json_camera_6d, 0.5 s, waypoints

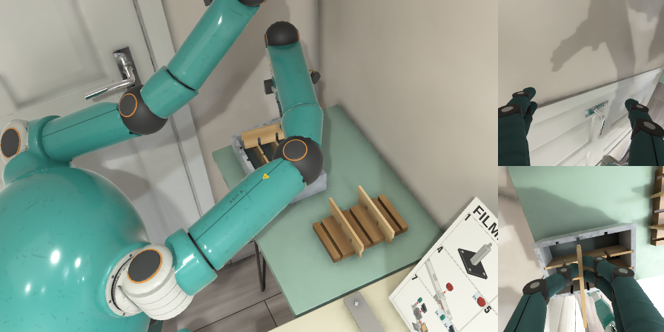R 91 -108 1273, 9 68 72, 25 69 -68, 0, tips 0 -10 145, 12 7 146, -12 8 146. L -87 -337 1099, -39 -13 91, 30 92 26, 126, tips 0 75 145, 12 -74 147, -12 -74 147. Base. Camera 1047, -11 -64 -76
{"right": {"position": [0.091, -0.108, 1.273], "rotation": [0.964, -0.242, 0.106, 0.248, 0.688, -0.682], "gripper": 0.000, "thumb": [0.000, -0.010, 0.145], "index": [0.012, 0.007, 0.146], "middle": [-0.012, 0.008, 0.146]}, "left": {"position": [-0.087, -0.337, 1.099], "rotation": [0.870, -0.379, 0.317, 0.304, 0.916, 0.262], "gripper": 0.126, "thumb": [0.000, 0.075, 0.145], "index": [0.012, -0.074, 0.147], "middle": [-0.012, -0.074, 0.147]}, "base": [0.000, 0.000, 0.000]}

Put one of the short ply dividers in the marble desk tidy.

{"right": {"position": [0.078, -0.132, 1.311], "rotation": [0.921, -0.341, 0.188, 0.375, 0.649, -0.662], "gripper": 0.000, "thumb": [0.000, 0.009, 0.135], "index": [0.012, -0.009, 0.139], "middle": [-0.012, -0.006, 0.139]}, "left": {"position": [-0.088, -0.337, 1.099], "rotation": [0.870, -0.378, 0.317, 0.304, 0.916, 0.261], "gripper": 0.126, "thumb": [0.000, 0.075, 0.145], "index": [0.012, -0.074, 0.147], "middle": [-0.012, -0.074, 0.147]}, "base": [0.000, 0.000, 0.000]}
